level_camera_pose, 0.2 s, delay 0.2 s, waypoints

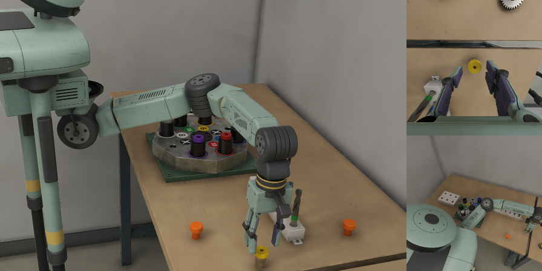R 173 713 924, 0 100 0, -96 0 -29, 50. Base. Camera 787, 2 44 90, 100 -5 0
R543678481500600500404500471050 B500500500

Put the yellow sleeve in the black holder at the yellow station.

R543682481500600501404500471010 B500499500
